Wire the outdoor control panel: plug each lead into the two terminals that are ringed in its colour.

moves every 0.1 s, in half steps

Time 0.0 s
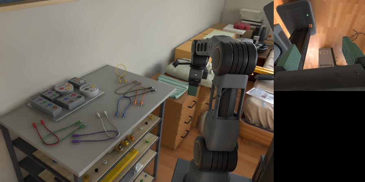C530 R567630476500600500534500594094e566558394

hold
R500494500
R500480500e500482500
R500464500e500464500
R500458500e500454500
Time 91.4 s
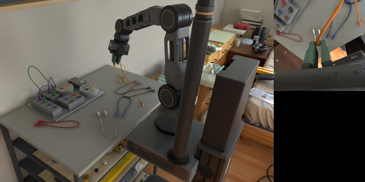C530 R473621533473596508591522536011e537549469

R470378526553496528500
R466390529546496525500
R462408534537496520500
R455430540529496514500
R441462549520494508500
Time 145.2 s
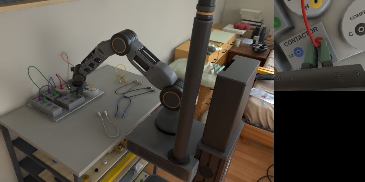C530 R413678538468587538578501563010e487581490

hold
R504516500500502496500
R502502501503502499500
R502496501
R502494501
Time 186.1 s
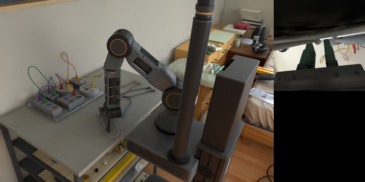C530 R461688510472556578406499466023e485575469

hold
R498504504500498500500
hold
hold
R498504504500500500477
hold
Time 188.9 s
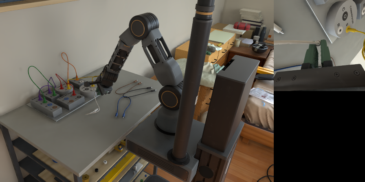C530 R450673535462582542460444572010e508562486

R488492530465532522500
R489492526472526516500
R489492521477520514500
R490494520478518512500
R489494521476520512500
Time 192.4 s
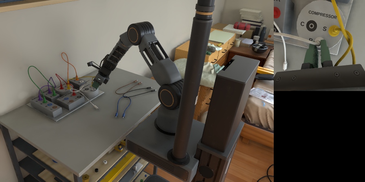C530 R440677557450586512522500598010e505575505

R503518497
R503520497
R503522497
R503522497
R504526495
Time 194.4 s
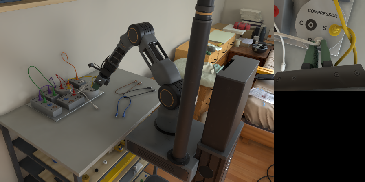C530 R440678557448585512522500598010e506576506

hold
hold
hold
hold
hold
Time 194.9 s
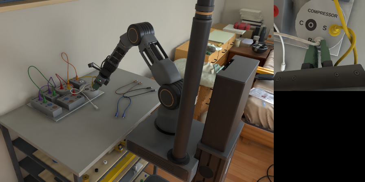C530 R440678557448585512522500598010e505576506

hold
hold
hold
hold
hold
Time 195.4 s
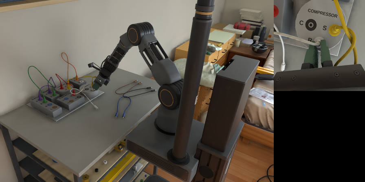C530 R440678557448585512522500598010e505576506

hold
hold
hold
hold
hold
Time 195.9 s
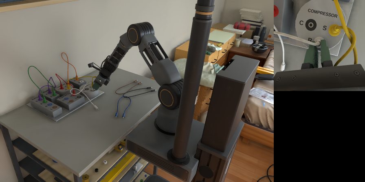C530 R440678557448585512522500598010e505576506

hold
hold
hold
hold
hold
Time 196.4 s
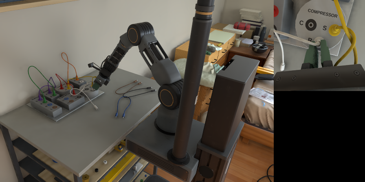C530 R440678557448585512522500598010e505576506

hold
hold
R500500500500500500500
hold
hold
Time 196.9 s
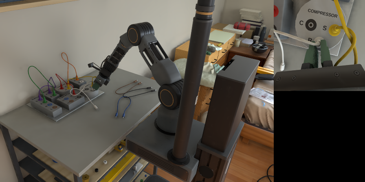C530 R440678557448585512522499598010e505576506

hold
R501500498500500500510
hold
hold
hold
R500496500
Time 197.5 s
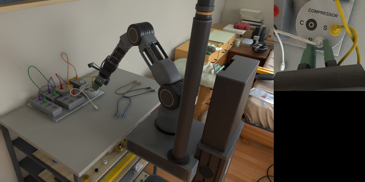C530 R440678557448585512522499598020e505576506

R502482501499500502500
R504464500501502503500
R508442492508508506500
R507424483519516506511
R503424471534530501500
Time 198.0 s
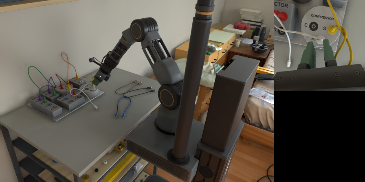C530 R442667556446582520527494596020e510568499

R500436463545540495500
R499460467537534489500
R502480475521524485500
R503494482511520483500
R501492481509520484500
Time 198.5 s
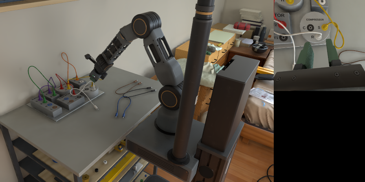C530 R442657548464576554549466580031e510560485

R499490480511518485500
R500490478508522480500
R500492468500532468500
R501498455489542459500
R504506448475544455500
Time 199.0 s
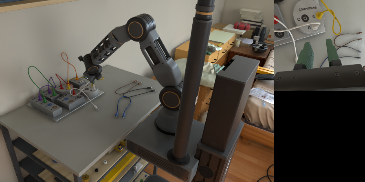C530 R442655541498579561557451566031e503563481

R504516448462542456500
R504524454449538462500
R502532460439534468500
R503536467435530475500
R503538471430526480500
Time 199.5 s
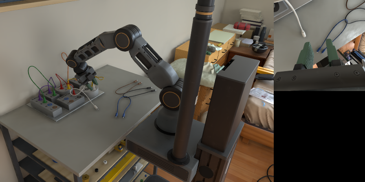C530 R443661528541590515563461567031e490576487

R504538476428522485500
R501540481430518491500
R502540486435516495500
R502540490446512499500
R502536494470506500500
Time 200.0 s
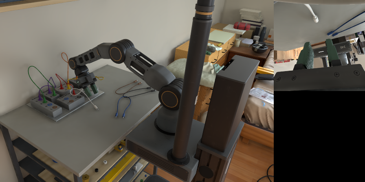C530 R444671523546577456571497570031e484597501

R502532496489502500500
R501520498
hold
hold
hold
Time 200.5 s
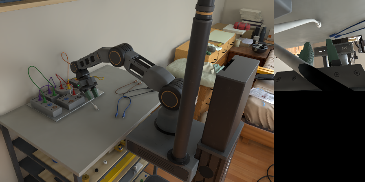C530 R444676522546575452572500570031e484601503

R505520498501500503492
R509540495
R511546494502500501500
R509542495504500502500
R507536494
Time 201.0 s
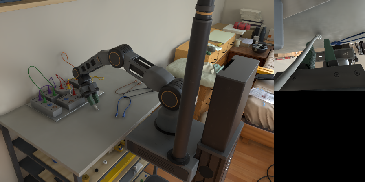C530 R446685521545576453572500570023e483602503

R506528496
R503516499
hold
R500500500
hold
R500500500500500500477
hold
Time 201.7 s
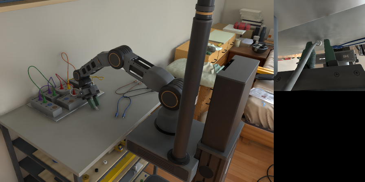C530 R447688521545576454572500570023e483604503

hold
hold
hold
hold
hold
hold
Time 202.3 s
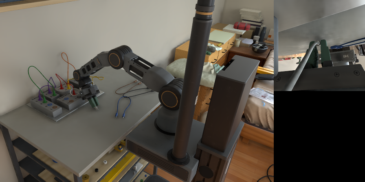C530 R447688521545576454572500570010e483604503

R500486500
R500468500502500501500
R498442504511502505500
R496418509522504509500
R487398525536506517500
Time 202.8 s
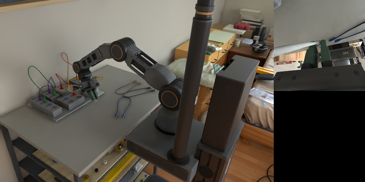C530 R446674522540583462573496568010e486593501

R475392544547510522500
R462402566556514527500
R451422586559518531500
R442444604558522533500
R435464616557524534500
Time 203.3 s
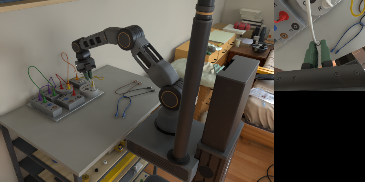C530 R434653543512599505585487551010e494577495

R435490620551522534500
R437514621545520534500
R443540617540518529500
R449558609532516526500
R458566591526514521500
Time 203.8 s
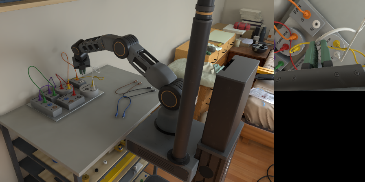C530 R418660573490592539595497532010e489590503

R468568571519510517500
R481558542511504509500
R492542518
R498522506
hold
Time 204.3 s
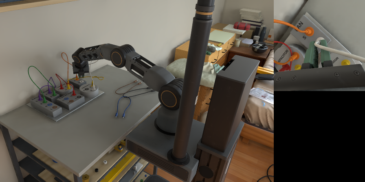C530 R415671581486588545596500529010e486604507

hold
hold
hold
hold
hold
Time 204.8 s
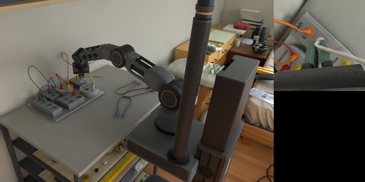C530 R415671581486588545596500529010e486604507

hold
hold
hold
hold
hold
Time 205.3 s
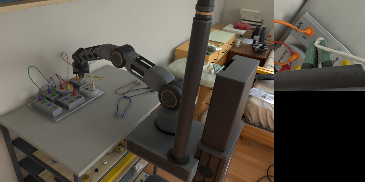C530 R415671580486588545596500529010e486604507

R501514498
R501524498
R501524498
R500516500
R500512500
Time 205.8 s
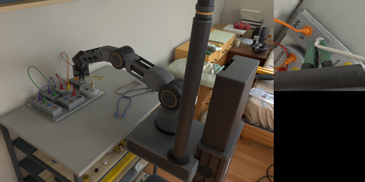C530 R415676580486588545596500529010e485606507

R500510500
R502506496
R504506491
hold
hold
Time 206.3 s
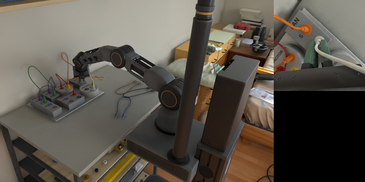C530 R415676579486588546596500529010e485604507

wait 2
R501506498
R501512498
R502518496
R503522497
R503526497
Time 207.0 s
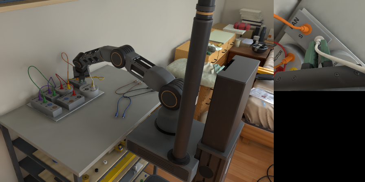C530 R415677579485587547596501529010e485604507

R503528497
R503532497
R503534497494500498500
R503534497
R505530498
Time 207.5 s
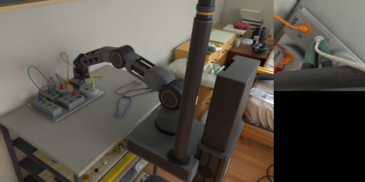C530 R415678579485587547596501529010e485605507

R506532496
hold
hold
R503516499497500497500
R500502500501500498500
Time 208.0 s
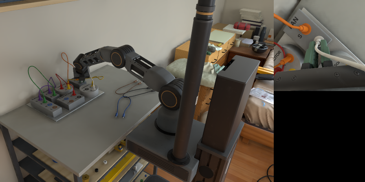C530 R415678579485586548596501529010e485604507

R500498500
R500496500
R500494500
hold
hold
R500500500
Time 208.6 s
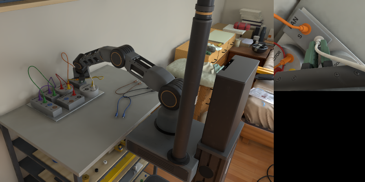C530 R415678579485587547596500529010e485604507

hold
hold
hold
R500500500500500500510
R500500500500500500509
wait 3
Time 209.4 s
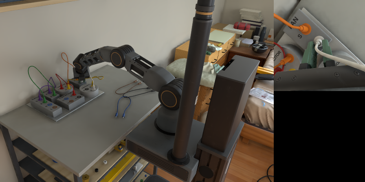C530 R415678579485587548596500529019e485604507

hold
R501494498
R502480496
R503458493
R506432485
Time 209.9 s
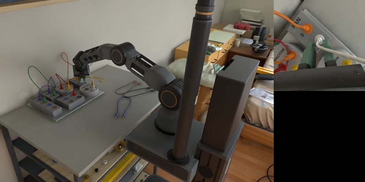C530 R416672578485587548596501529019e486601506

R516410472496502500512
R535402452483504499500
R557416430467506497500
R575450412450510495500
R589480400438512492500
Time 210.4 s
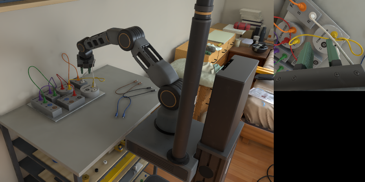C530 R428654562489596524597506523031e495579500

R598496393430512491500
R593526400426512491500
R586544408424514490500
R587544410424514490500
R587546410424514490500
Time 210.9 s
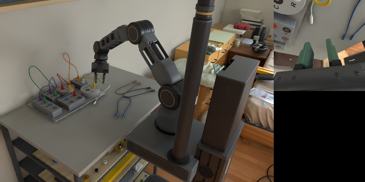C530 R453661537496592461600507507031e505573502

R585548410426512491500
R586550408430512493500
R582550411438512494500
R571550421450510495500
R554546438467506497500
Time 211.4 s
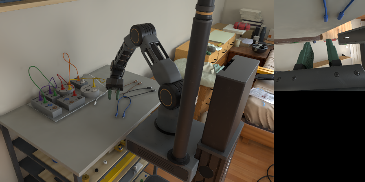C530 R473673515494560420600501494031e508578510

R532538459484502498500
R514528477
hold
R501504498
hold
hold
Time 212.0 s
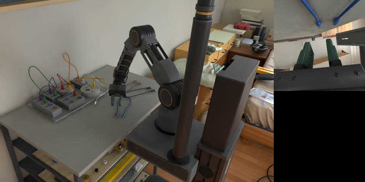C530 R476678511494556418600500493031e508580512

R501518492500502500492
R501536483
R500542478498502499500
R501536481500502500500
R502530486500504500500
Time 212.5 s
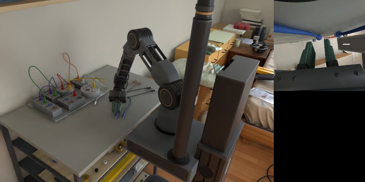C530 R476686507493556418600500492023e505584514

R501524487
R500516494
hold
R501504498
hold
R501504498500500500477
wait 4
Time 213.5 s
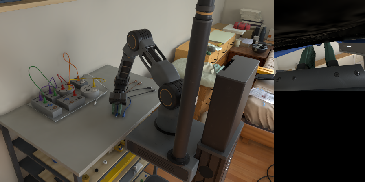C530 R476688506492556417600500490023e505586514

hold
hold
hold
hold
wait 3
R498490499
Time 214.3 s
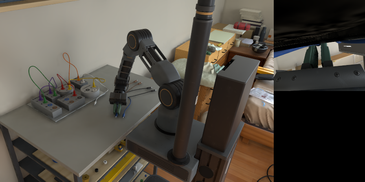C530 R477688506492556417600500490011e505586515

R498472499502500501500
R499438502504500502500
R502410505507498503500
R504388512517494507500
R506374518527492509500
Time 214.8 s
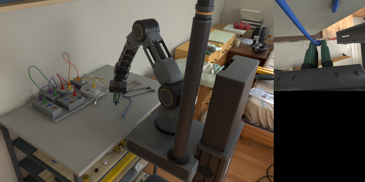C530 R477667507492563423600505493011e511572506

R507372525533490509500
R507372531536488508500
R506372537539490505500
R507374540542492504500
R508374542546494504500
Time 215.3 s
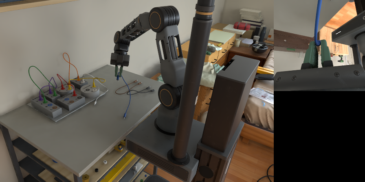C530 R479633517492586450599512505011e527553483

R508376544550496505500
R507374540552498506500
R506376533552500506500
R501386518549500507500
R499400502546498508500
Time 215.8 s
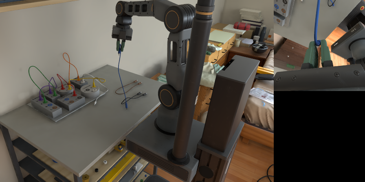C530 R480601524486599493598514512011e540548465

R497416486541496510500
R493426469537492511500
R488440445536484513500
R484454424536478513500
R478474402535468515500
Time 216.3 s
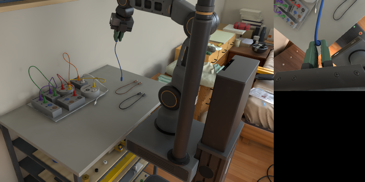C530 R477585511474593524593518531011e556549451

R468496394531460515500
R461524402526460511500
R455546416519462506500
R450568434514466502500
R445584449512470496500
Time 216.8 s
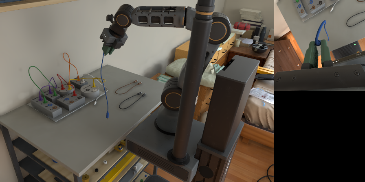C530 R466595488458585531576515563011e571553453

R442602463511474494500
R437614474510476491500
R431620484507480488500
R427618494505484487500
R420614506503488488500
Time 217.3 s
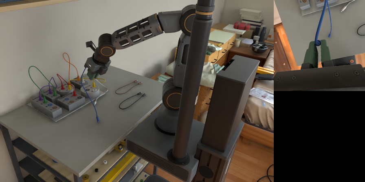C530 R449624483460587530563503577011e550548459

R413608516500492489500
R406596528
R400590539
R393580549
R393572555
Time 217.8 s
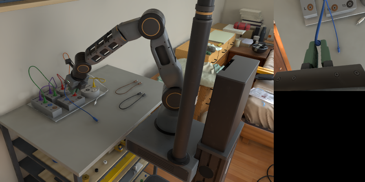C530 R423647491463588529561500579011e514554465

R392564562
R391560565
R390560567
R395562565
R412562557
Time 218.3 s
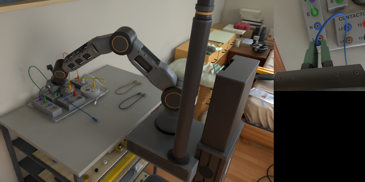C530 R394662505463588529562500579011e487574473

R431558547
R457548532
R479538519
R494524510
hold
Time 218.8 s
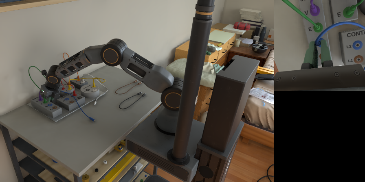C530 R386671511462588529562501579011e478588477

hold
R503502503501500498500
hold
hold
R500500500
R500502500
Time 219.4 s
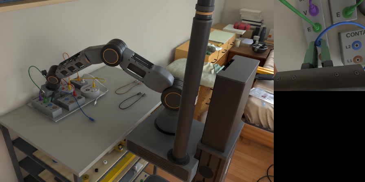C530 R386671511463588529562500579011e478588478

R503512499
R504522495
R503522497
R501516498
R500510500
